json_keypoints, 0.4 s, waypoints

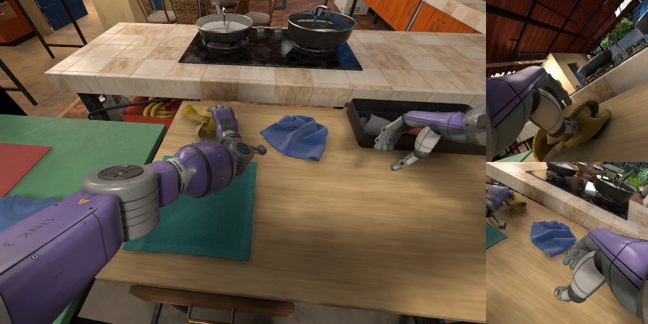R 480 -312 972, -3 30 -95, 99 11 0, 41, tips 15 19 124, 21 75 125, 4 75 125, -13 75 121. L 748 65 855, 74 23 -64, -61 -19 -77, 30, tips 15 -25 125, 21 -70 125, 4 -70 125, -13 -70 122. Base. Head 0 49. Camera 166 0 1306, 66 0 -75, 0 -100 0
{"right": {"points": [483.3, -347.0, 1086.9, 449.4, -314.8, 972.3, 509.8, -308.3, 972.4], "thumb": [14.7, 18.9, 124.0], "index": [21.2, 74.7, 125.0], "middle": [4.2, 74.6, 124.9], "ring": [-12.7, 74.9, 121.3]}, "left": {"points": [659.3, 37.4, 931.2, 732.4, 59.8, 835.4, 762.9, 69.4, 873.9], "thumb": [15.2, -24.6, 124.6], "index": [20.9, -69.5, 125.1], "middle": [3.6, -69.8, 125.2], "ring": [-12.6, -70.0, 121.6]}, "base": [0.0, 0.0, 0.000], "head": [0.001, 0.850]}

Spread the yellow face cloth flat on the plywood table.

{"right": {"points": [483.3, -347.0, 1087.0, 449.4, -314.7, 972.4, 509.8, -308.3, 972.5], "thumb": [14.7, 18.7, 124.3], "middle": [4.6, 75.1, 124.8], "ring": [-12.8, 74.6, 121.5]}, "left": {"points": [662.8, 38.3, 930.5, 739.3, 61.9, 837.6, 768.5, 71.0, 877.6], "thumb": [14.5, -24.1, 123.9], "index": [20.8, -69.1, 125.2], "middle": [3.6, -69.4, 124.7], "ring": [-12.7, -69.9, 121.6]}, "base": [0.0, -0.2, 0.000], "head": [0.002, 0.849]}
